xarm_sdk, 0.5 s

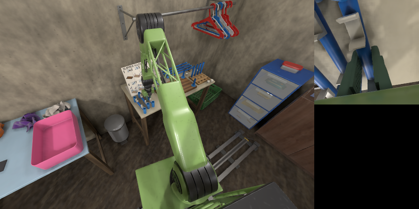R 821 -19 24, 0 0 -100, 22 -98 0, 19. Base. Camera 14 169 890, 62 -22 -75, -33 -95 0
arm.set_servo_cartesian([821.1, -19.4, 23.6, -179.9, 0.2, 12.8])
arm.set_gripper_position(152)
base.move(0.0, 0.0, 0.0)

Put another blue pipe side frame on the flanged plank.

arm.set_servo_cartesian([859.3, -67.7, 114.5, -180.0, 0.1, 16.4])
arm.set_gripper_position(0)
